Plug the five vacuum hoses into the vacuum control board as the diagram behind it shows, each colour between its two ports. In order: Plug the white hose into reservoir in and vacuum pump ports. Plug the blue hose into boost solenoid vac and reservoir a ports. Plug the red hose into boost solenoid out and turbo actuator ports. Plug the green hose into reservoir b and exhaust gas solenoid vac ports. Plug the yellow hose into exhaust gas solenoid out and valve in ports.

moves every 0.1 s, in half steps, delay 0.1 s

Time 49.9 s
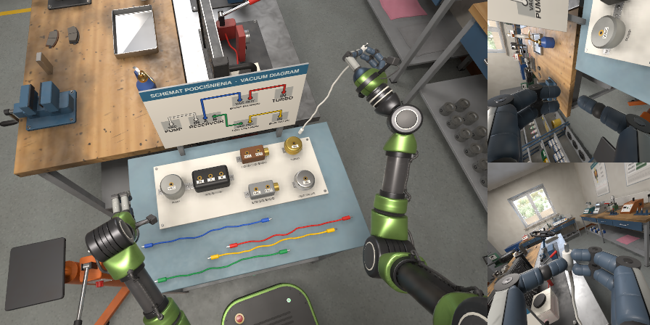C566 R584654405498507600595530500005t500490627i512511630m488511630e593690270 L418709312474557578512582444023t500520629i512481631m488481631e475696212

hold
hold
hold
hold
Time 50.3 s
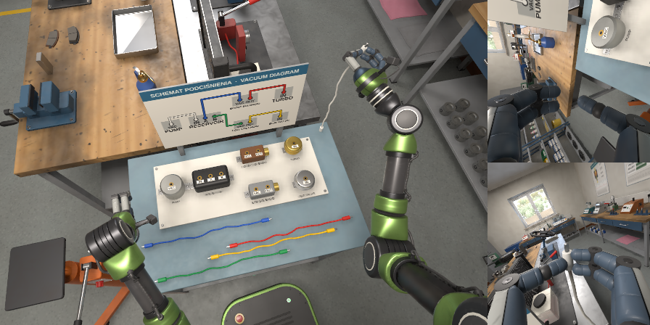C566 R584654405498507600595530500005t500490627i512511630m488511630e593690270 L418709312474557578512582444023t500520629i512481631m488481631e475696212

Rt500514493i500480483m500480483
hold
hold
hold
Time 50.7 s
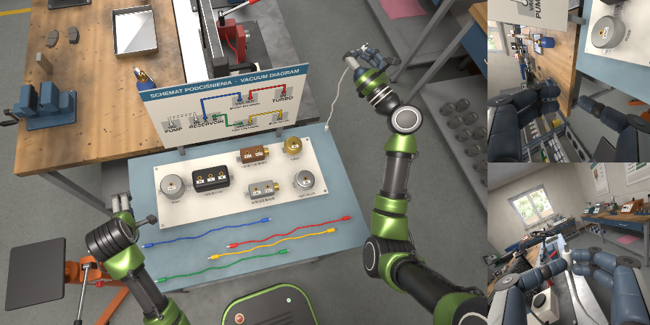C566 R584653405498507600595530500005t500490627i512511630m488511630e593690270 L418709312474557578512582444023t500520629i512481631m488481631e475696212

hold
hold
hold
hold
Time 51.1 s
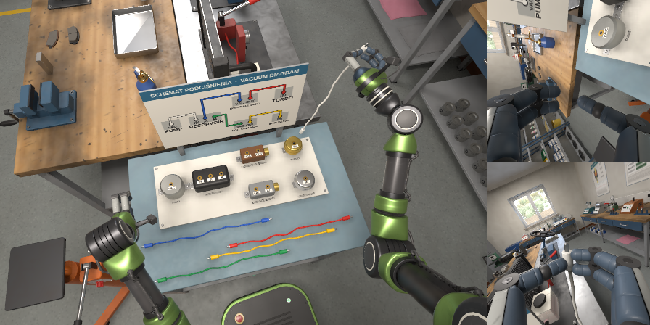C566 R584653405498507600595530500005t500490627i512511630m488511630e593690270 L418709312474557578512582444023t500520629i512481631m488481631e475696212

hold
hold
R501498494500498500500
R503496490501498498500
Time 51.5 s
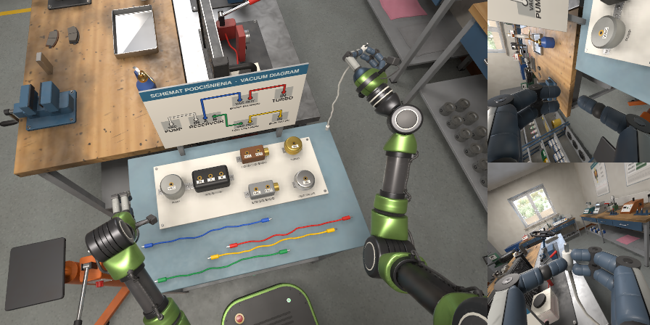C566 R584653405498507600595530500005t500490627i512511630m488511630e593690270 L418709312474557578512582444023t500520629i512481631m488481631e475696212

R506494482502496497500
R509492473504494493500
R512488459506490490500
R518488446508484486500
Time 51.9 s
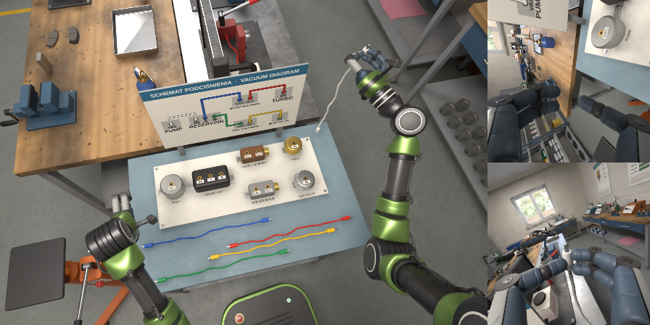C566 R585653402496505600596528502005t500490627i512511630m488511630e593690269 L418709312474557578512582444023t500520629i512481631m488481631e475696212

R522486430507480483500
R525488417509476480500
R527486405510472478500
R527490393510468478500
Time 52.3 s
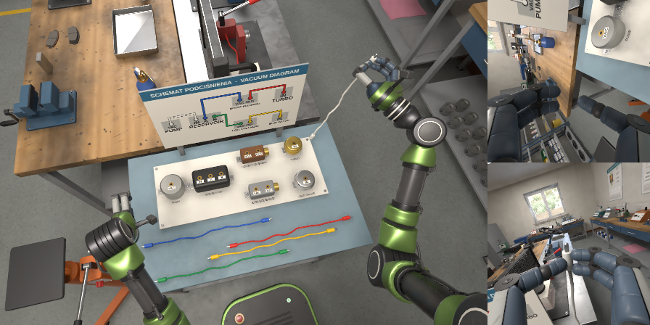C566 R588651391486502599597518514005t500490627i512511630m488511630e595692264 L418709311474557578512582444023t500520629i512481631m488481631e475696212

R528492384509464480500
R527498377508460482500
R526504372506458485500
R525510369505458487500
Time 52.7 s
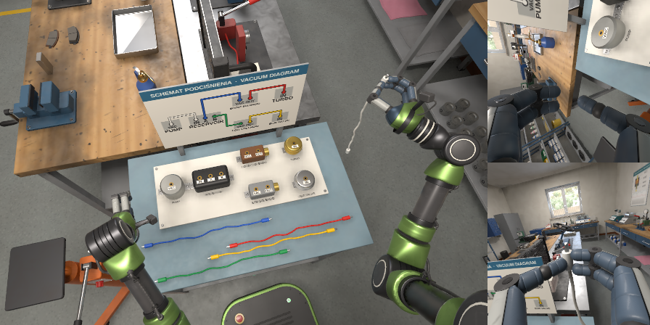C566 R592650373467500594594506533005t500490628i512511630m488511630e598694258 L418709311474557578512582444023t500520629i512481631m488481631e475696212

R518514381504462489500
R512516396503466490500
R505514424502472492500
R501512447501478494500
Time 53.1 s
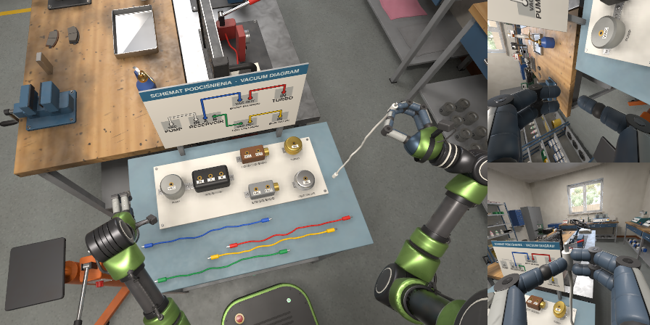C566 R595653355448500586586500552005t500490628i512511630m488511630e600695252 L418709311474557578512582444023t500520629i512481631m488481631e475696212

R498508467500486496500t500514494i500480482m500480482
R495506481500490496500
R483508486501490494500
R465510484501488491500t500515492
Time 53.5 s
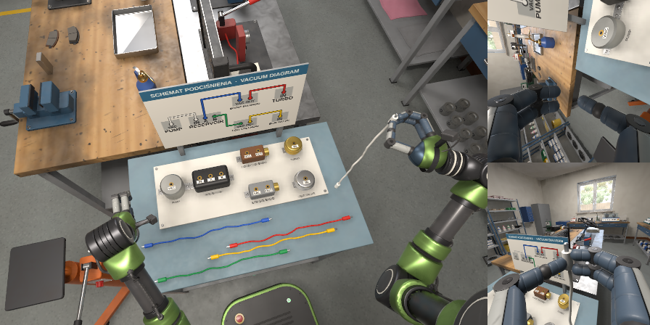C566 R594654349442501581581497559005t500489629i512511630m488511630e600695251 L418709312474557578512582444023t500520629i512481631m488481631e475696212

R438512480502486489500
R411514474501486487500
R386518469502486485500
R372526465503486483500 L499500497
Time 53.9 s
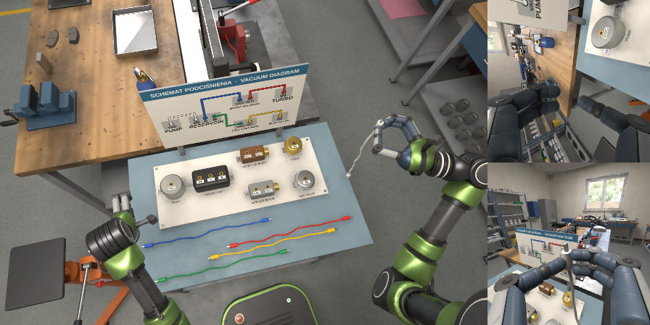C566 R584657346436505577576492564006t500488629i512511630m488511630e598696250 L418709312474557578512582444023t500520629i512481631m488481631e475696212

R366536459502484480500
R367548458502484476500
R372558458503486471500
R374568457504486470500
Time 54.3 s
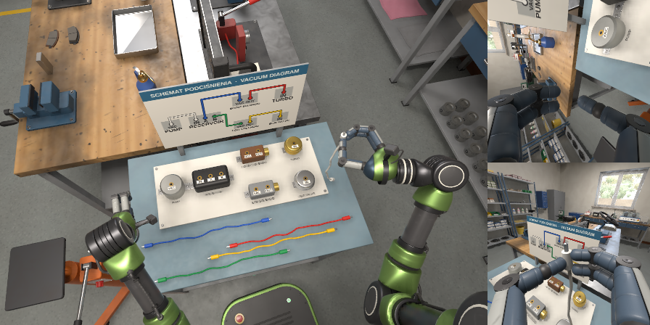C566 R562663341431511571570483570006t500488629i512511630m488511630e592697243 L418709311474557578512582444023t500520629i512481631m488481631e475696212

R381576459504486465500
R384584461505486464500t500517490i500481483m500481483
R388588463502486460500
R389592464502486457500t500516486i500491499m500491499
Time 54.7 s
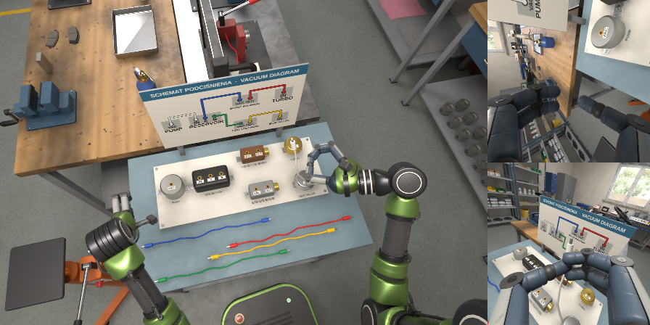C566 R543676335429523567560469574000t500496625i512501622m488501622e589698235 L418709311474557578512582444023t500520629i512481631m488481631e475696212

R395592467501486454500t500496505i500508509m500508509
R423568476502490464500t500498505i500503509m500504509
R457538487t500502500i500502504m500502504
Rt500513490i500491496m500491496
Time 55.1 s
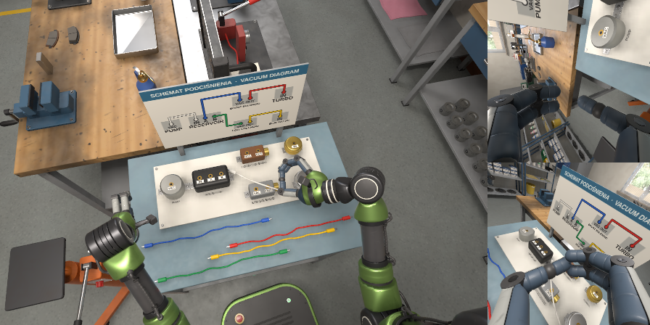C566 R527689330432538563547456577000t500494629i512505629m488505629e589698232 L418709311474557578512582444023t500520629i512481631m488481631e475696212

Rt500520482i500485489m500484489
Rt500515488i500488493m500488493
Rt500508495i500493497m500494497
Rt500500501i500499501m500499501
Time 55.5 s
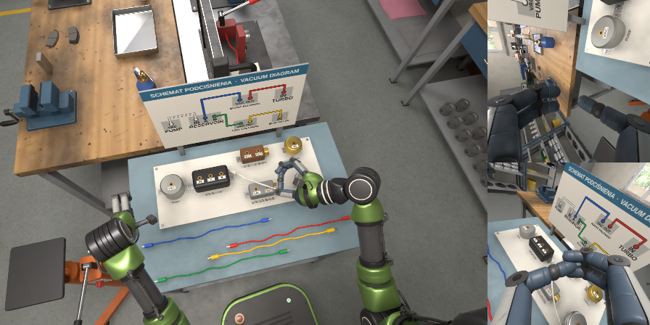C566 R526690330432539562545455577000t500501624i512501628m488501628e589698232 L418709311474557578512582444023t500520629i512481631m488481631e475696212

Rt500497503i500501502m500502502
Rt500495503i500503502m500503502
Rt500495502i500503502m500503502
Ri500503501m500503501
hold
Rt500498500m500501500
R501496498i500500499 L501496498
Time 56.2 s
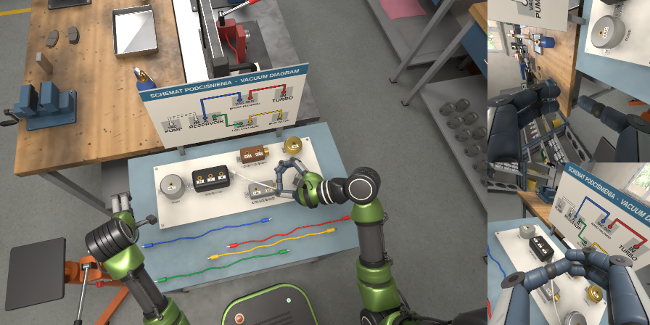C566 R526690330432539562545455577000t500495628i512505631m488505631e589698232 L418709311474557578512582444023t500520629i512481631m488481631e475696212

R501488498t500505497i500496498m500496498e500488500 L501486498e499488502
R501472498t500513490i500489493m500489493e500472500 L501472498e499472502
R502458497t500519483i500483488m500483488e500458500 L501458498e500458500
R502456497t500514488i500488491m500488491e500456500 L501456498e500456500
R502466497t500507495i500493496m500493496e500466500 L502466497e500466500
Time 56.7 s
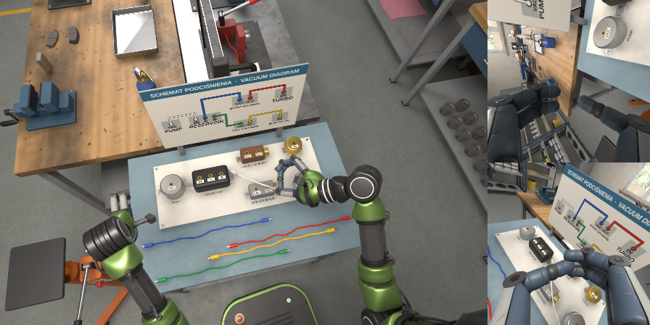C566 R526687330432539562545455577000t500500624i512501628m488501628e589694232 L418705312474557578512582444023t500520629i512481631m488481631e475693212

Rt500503498i500497499m500497499
Rt500501500i500499500m500499500 L501492498
Rt500497502i500503502m500503502
Rt500495503i500504502m500504502
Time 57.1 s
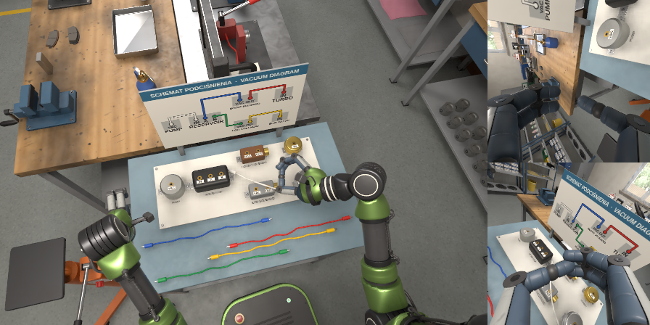C566 R526683330432539562545455577000t500499624i512502629m488502629e589690232 L418702311474557578512582444023t500520629i512481631m488481631e475689212

hold
Rt500496502m500503501
R507504500502500497500 L503502495
R527528506503496483500t500494501i500505501m500505501 L505518484498498499500
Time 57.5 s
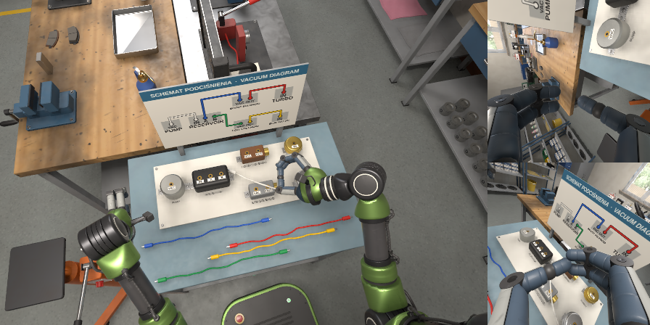C566 R526683330432539562545455577000t500494627i512505631m488506631e589690232 L418701312474557578512582444023t500520629i512481631m488481631e475689212

R549554512504492470500t500488502i500512501m500511501 L509536473494498499500
R570580520504490456500t500485501i500515500m500514500 L513552461489496498500
R584594523504488449500t500489501 L515560453488496497500
R592602525504488445500i500506500 L517564450486496496500
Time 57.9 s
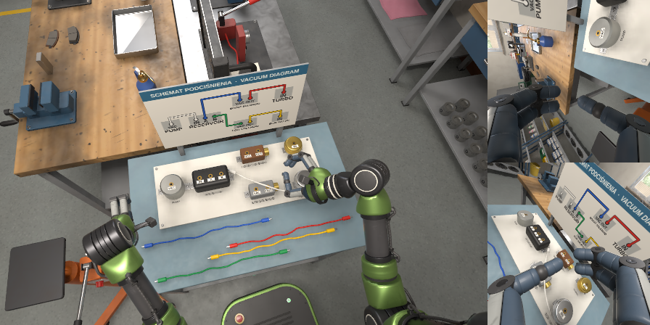C566 R534692332437548561534447578018t500482628i512517631m488517631e588690234 L419707307474560576513580441023t500520629i512481631m488481631e477689209

R593604526504490445500i500502500m500502500 L516566449486496496500
R594604525505492447500 L516566449484496495500
R594604525505494447500t500500501 L516566449484496495500
R594604525502494448500 L516566449481496496500
